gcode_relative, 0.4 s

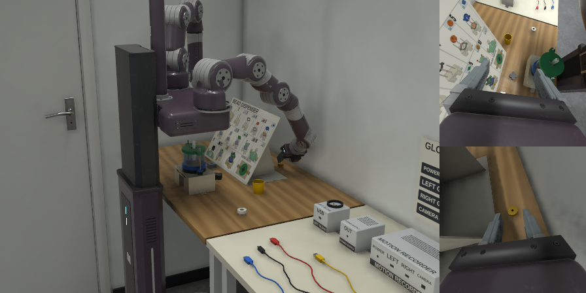R 526 99 51, 7 78 -62, 100 -9 -1, 44. L 241 189 250, 7 -76 -64, -100 -9 0, 94. Base. Camera -649 -1792 803, 40 87 -30, 91 -42 0

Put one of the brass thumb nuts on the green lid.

T1 G91 G1 X-0.1 Y2.3 Z-0.5 A0.2 B-0.1 C0.3 S43.7
